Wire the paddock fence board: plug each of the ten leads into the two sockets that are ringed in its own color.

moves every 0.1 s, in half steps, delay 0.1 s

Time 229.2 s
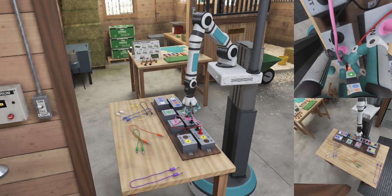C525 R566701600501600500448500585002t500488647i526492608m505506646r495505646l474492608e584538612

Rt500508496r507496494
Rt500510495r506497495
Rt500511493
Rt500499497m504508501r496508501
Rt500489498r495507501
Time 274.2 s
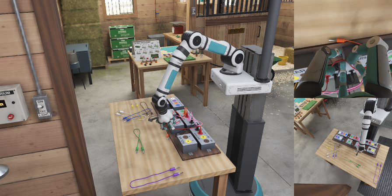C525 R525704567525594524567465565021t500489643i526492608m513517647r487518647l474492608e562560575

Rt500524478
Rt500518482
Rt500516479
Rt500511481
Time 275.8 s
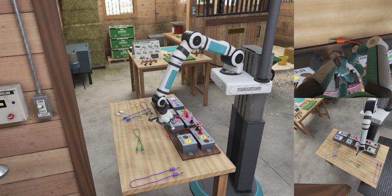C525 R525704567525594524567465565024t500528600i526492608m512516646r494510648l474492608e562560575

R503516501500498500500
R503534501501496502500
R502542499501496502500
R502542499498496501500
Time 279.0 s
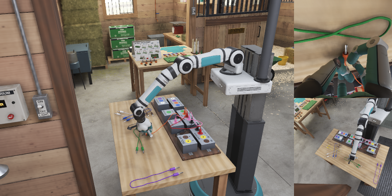C525 R489721573524594525565465568020t500528600i526492608m512515646r495498642l474492608e551598581

R506438499
R504422500
R503444501
R503480503
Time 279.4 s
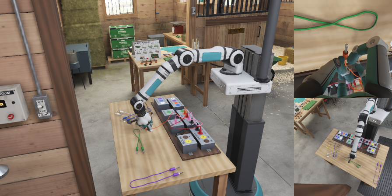C525 R490709573523594525565466568019t500528600i526492608m512514645r495498641l474492608e552587581

hold
R501498502
R501500502
R496510495
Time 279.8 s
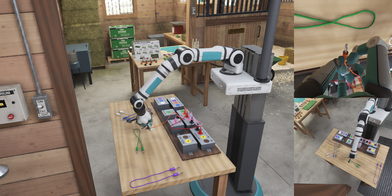C525 R490708573524594525565466568019t500528600i526492608m511514645r495498641l474492608e552586581

R490524487
R488530483
R487530484
R487530486
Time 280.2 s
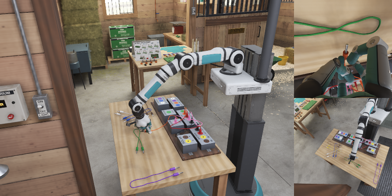C525 R487713570524594525565465568019t500528600i526492608m511514645r495498641l474492608e552593580

R488528488
R494522492m503505503
R499516498
R501510502
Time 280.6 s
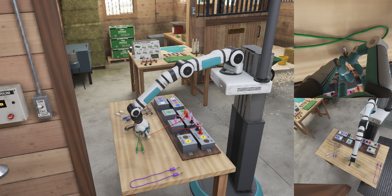C525 R485719567524594525565465568015t500528600i526492608m509513644r498500641l474492608e552605579

R503508503m504505503
R503508503m504504503
Rm503503503
Rm500501501
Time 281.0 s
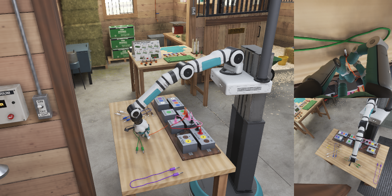C525 R484721567524594525565465568020t500528600i526492608m515519648r498500641l474492608e552608579

Rm496497499
Rm492494497
R503498503m489491494
Rm489490493
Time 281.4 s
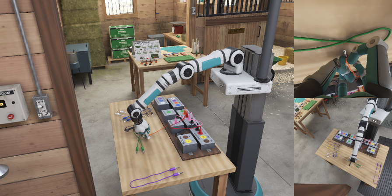C525 R485721568524594525565465568019t500528600i526492608m513518648r498499641l474492608e552608579

Rm493493494r498503503
Rm505507499r496508501
Rm507506499
Rm508505499r498510501
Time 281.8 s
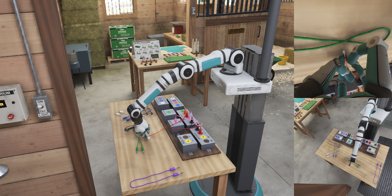C525 R485721568524594525565465568019t500528600i526492608m510518645r496500641l474492608e552608579

Rm510510502r496508501
Rm506507503r494508501
Rm503506503r492508502
Rm500502502r491510503
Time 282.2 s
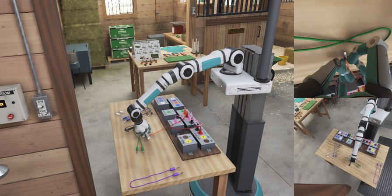C525 R485721568524594525565466568035t500528600i526492608m520528647r490511642l474492608e552608579

Rm500501500r492512504
Rm500500499r493512503
Rm501500499r495511502
hold
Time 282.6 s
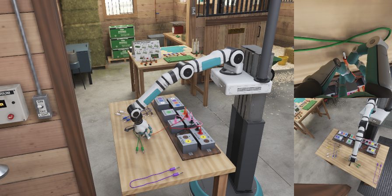C525 R485721568524594525565466568045t500528600i526492608m519528647r482523646l474492608e552608579

Rr498504501
hold
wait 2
R503496503
hold
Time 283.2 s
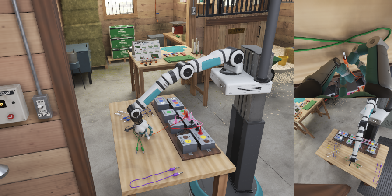C525 R485721568524594525565466568049t500528600i526492608m520528647r479528647l474492608e552608579

hold
R503494503
R505470502
R506442504
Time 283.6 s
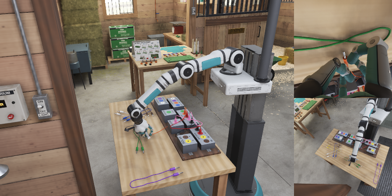C525 R485720568524594525565466568049t500528600i526492608m520528647r479528647l474492608e552604579

R503428503
R503434503
R503458503
hold
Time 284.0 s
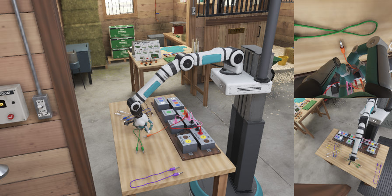C525 R485708568523594525565466568049t500528600i526492608m520528647r479528647l474492608e552593579

hold
hold
R503494501490486498500
R503492503483472496500
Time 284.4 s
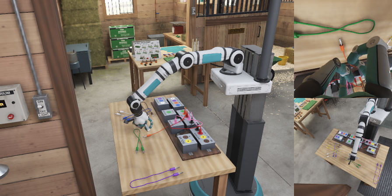C525 R485706568524594525564466569049t500528600i526492608m520528647r479528647l474492608e552590580

R504490505483468496500
R506492504483468496500
R506492504481468497500
R507494506481466497500
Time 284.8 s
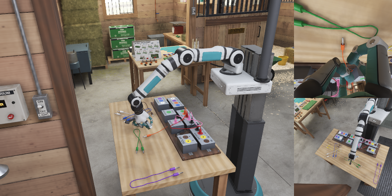C525 R486705568521596517544475586049t500528600i526492608m520528647r479528647l474492608e552584582

R508494508484466498500
R507494506485466500500
R507494506483466501500
R509496507483466501500
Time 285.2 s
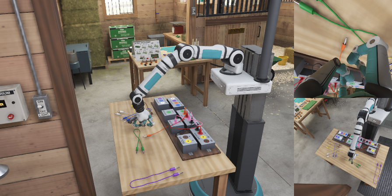C525 R487704569518598510519486597049t500528600i526492608m520528647r479528647l474492608e553578584

R509496507486466502500
R507496506486466504500
R507496506486466504500
R509496507486466504500
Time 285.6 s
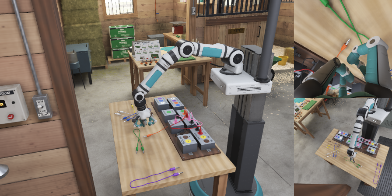C525 R488703569515599505497496600049t500528600i526492608m520528647r479528647l474492608e553574586

R509496507487466506500
R509498507488466507500
R509496505490464507500
R509496507490464507500
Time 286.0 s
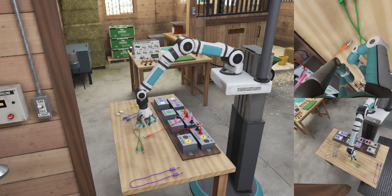C525 R489703570511599498471505596049t500528600i526492608m520528647r479528647l474492608e554570588

R507498506491464508500
R508498508491464510500
R509498507493466509500
R509498505493466509500
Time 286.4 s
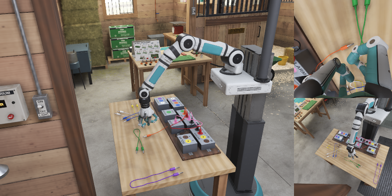C525 R490703571506600494445508583049t500528600i526492608m520528647r479528647l474492608e555566590

R509500505493464509500
R509498507494464511500
R509498507497464512500
R509498507498464512500
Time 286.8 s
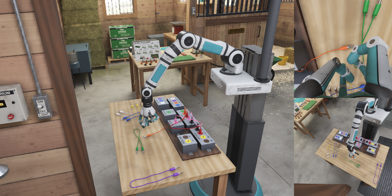C525 R492703572500599490425507565049t500528600i526492608m520528647r479528647l474492608e556563591

R509500505498466512500
R507500506498466512500
R509500505499464513500
R509500505501464513500
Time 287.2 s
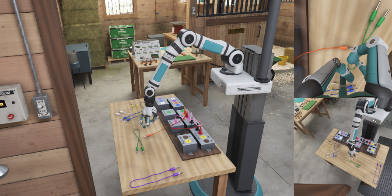C525 R493704573494599488410500543049t500528600i526492608m520528647r479528647l474492608e557560592

R509500505503466512500
R509500505504466514500
R509502505504464514500
R509502505506464513500
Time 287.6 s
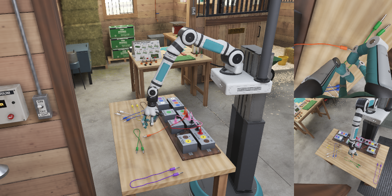C525 R494704573488598488402490517049t500528600i526492608m520528647r479528647l474492608e558558592

R507502506506466513500
R506502504506466513500
R506504504507466512500
R506504504510466513500
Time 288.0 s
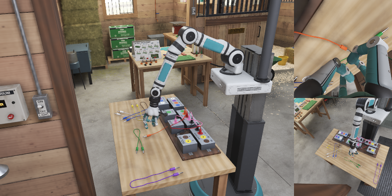C525 R495705574482597487402480490049t500528600i526492608m520528647r479528647l474492608e559557592

R506504504510466513500
R505504502509468511500
R503502503505480507500
hold
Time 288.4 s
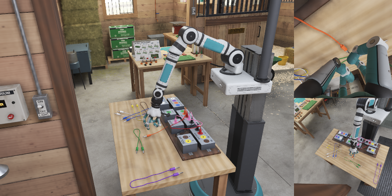C525 R496706574476596489411473464049t500528600i526492608m520528647r479528647l474492608e559556591

hold
hold
R501530502501502502500
R501560502
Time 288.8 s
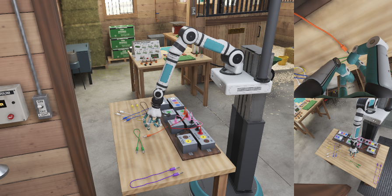C525 R496707574475596489412473462049t500528600i526492608m520528647r479528647l474492608e558558591

R503564501
R501546502
R503530501
R503520501
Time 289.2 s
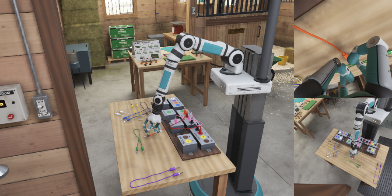C525 R496719574475596490412473462049t500528600i526492608m520528647r479528647l474492608e555567590

hold
hold
R503498503
hold
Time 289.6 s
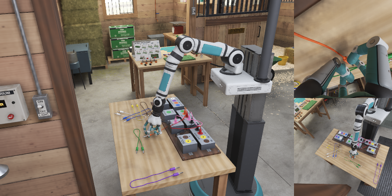C525 R496722574475596490412473462049t500528600i526492608m520528647r479528647l474492608e554569590

hold
Rm498497501r503497501
hold
Rm498497501
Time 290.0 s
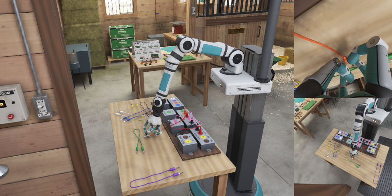C525 R496722574475596490412473462048t500528600i526492608m520527647r480527647l474492608e554569590

Rm498497501r502497501
Rm498497501r502496501
Rm498497501
Rm498497500r502497500
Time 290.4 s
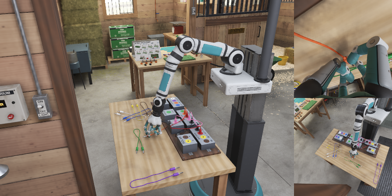C525 R496722574475596490412473462042t500528600i526492608m517524649r483524649l474492608e554569590

Rt500500499m497496500r503496500
Rm497495499r503496500
Rm497495499r503496499
Rt500500501m496495499r504495499
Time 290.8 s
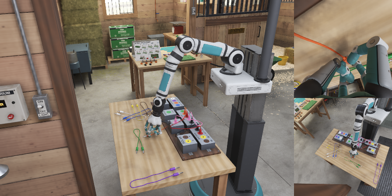C525 R496722574474596490412472462036t500528599i526492608m515520649r485520649l474492608e554569590

Rm496496499r504495498
Rm495496499
Rm494496498
Rt500500499m493495497r504498499
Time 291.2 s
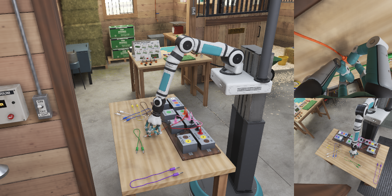C525 R496722574474596490412472462031t500528600i526492608m513517649r486516648l474492608e554569590

R503498503t500500498m491495496
R503494503m491495496
R503490503
R502484504
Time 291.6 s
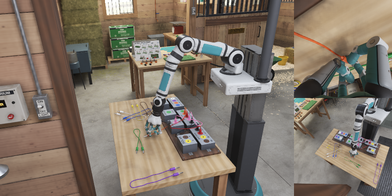C525 R496721574474596490412472462029t500528598i526492608m511513647r485515649l474492608e554568590

R499478507500502500500
R484474522500508500500
R466476541500512500500
R455484557500516500500
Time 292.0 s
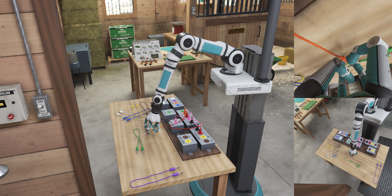C525 R491716579474596491410472467028t500528598i526492608m510513647r484515649l474492608e555566593

R453496562500518500500
R464510548500514500500
R480522530500508500500
R493524514
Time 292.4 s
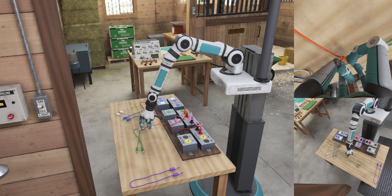C525 R484718588474596493407473475028t500528598i526492608m510512647r484515649l474492608e553569598

R498518505
R503508501
hold
hold
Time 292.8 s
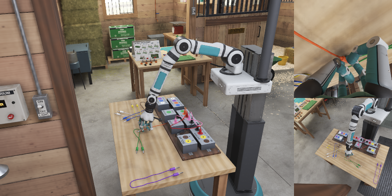C525 R483721589474596494407473476028t500528598i526492608m510512647r484515649l474492608e551573598

hold
Rt500500502m502503500r498503500
hold
Rt500499500m502503500r498504500
Rt500500498m502504500r498504500
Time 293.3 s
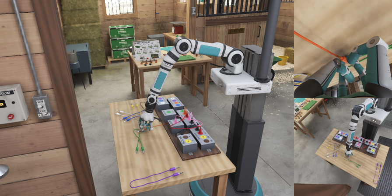C525 R483721589473596494407473476031t500528600i526492608m512514647r483517649l474492608e551573598

Rm502504500r499504500
Rr499505500
Rt500500501m502504500r500505499
Rm502504500r499505499
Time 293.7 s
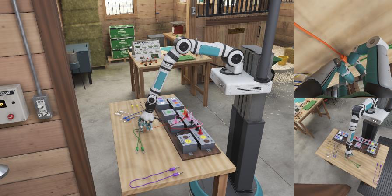C525 R483721589473596494407473476037t500528598i526492608m514518647r481522649l474492608e551573598

Rt500500502r499504499
Rm502503499r498504499
Rm503503499
Rm503503500r499502499
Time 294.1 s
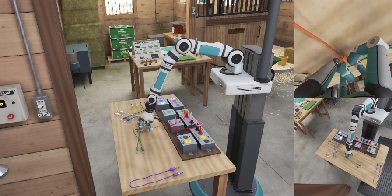C525 R483721589473596494407473476042t500528600i526492608m515522647r481526647l474492608e551573598

R501494502t500500499m504505500
R501470502t500500498m503505501
R501442502
R503428503
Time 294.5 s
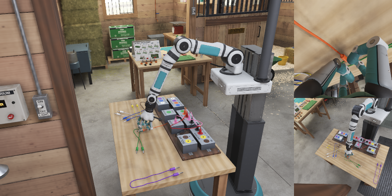C525 R483717589473596494407473476048t500528599i526492608m520527646r480528647l474492608e553568598

R503434503t500500501
R501460502
R501486502t500500502
hold
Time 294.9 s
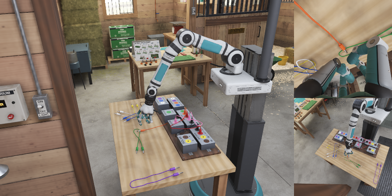C525 R483706589473596494407472476049t500528599i526492608m520528647r480528647l474492608e556561599

hold
hold
R503454501500500504500
R503418501500500509500
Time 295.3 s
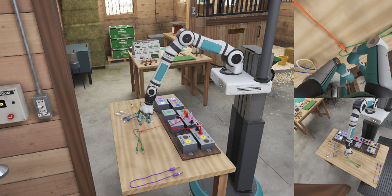C525 R483705589473596494407473476049t500528600i526492608m520528647r480528647l474492608e557558599

R508448503500502515500
R511506510502502521500
R511534510501502523500
R509540505496502521500
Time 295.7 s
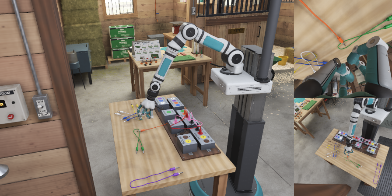C525 R484698590461592495411461477049t500528600i526492608m520528647r480528647l474492608e560553598

R507542501488502518500
R507544501484502518500
R507530501489500514500
R503510503
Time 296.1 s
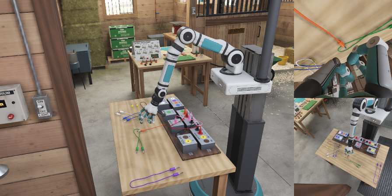C525 R485706590450586490416449481049t500528600i526492608m520528647r480528647l474492608e557559600

hold
hold
R503532501499502498500
R503562501499504498500
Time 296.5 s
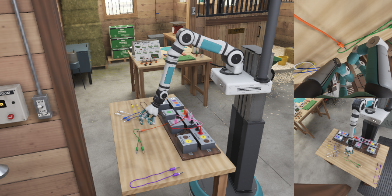C525 R485708590448585489417447482049t500528600i526492608m520528647r480528647l474492608e556560600

R501564502
R501548502
R503532501
R503518501
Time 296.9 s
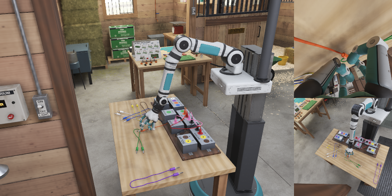C525 R485721590449585489417447483049t500528600i526492608m520528647r480528647l474492608e552571600

R503506501
hold
hold
Rm497495501r503496501
hold
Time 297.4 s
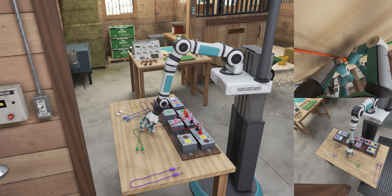C525 R485723590448585489417447483049t500528600i526492608m520528647r480528647l474492608e551574600

Rr503496501
Rm497495501r503496501
Rm497496501r503495501
Rm496496500r503495501
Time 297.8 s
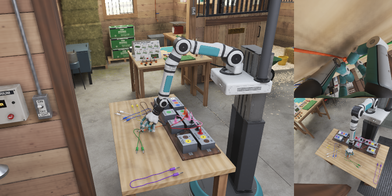C525 R485723590448585489417447483041t500528600i526492608m517523648r483523648l474492608e551574600

Rm495494499r504495500
Rm495493498r505494499
Rt500500499m495493498r506493498
Rm495493498r506493497
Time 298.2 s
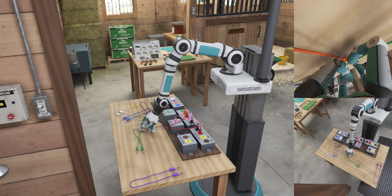C525 R485723590448585489417447483033t500528600i526492608m513517648r486518649l474492608e551574600

Rm493494497r506494497
Rt500500501m491494496
R503502503m489494495
Rm487494494
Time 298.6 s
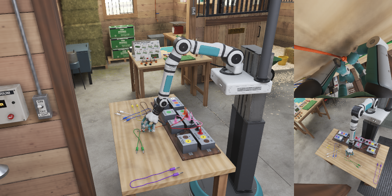C525 R485723590448585489417447483028t500528600i526492608m512514648r486514648l474492608e551574600

Rm486495494
R503498503
R503490503t500500499m499501500
R503480501m499502500
